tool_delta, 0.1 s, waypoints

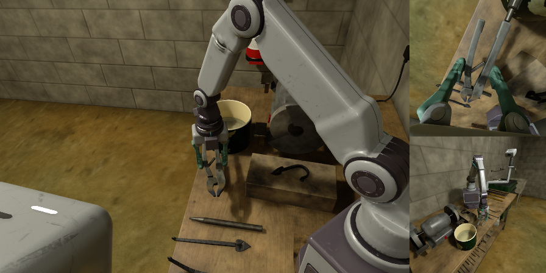R -19 601 553, 0 100 0, 100 0 9, 49. Camera 698, -4 68 73, 100 6 0

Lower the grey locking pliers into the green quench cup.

R500500499500499500491
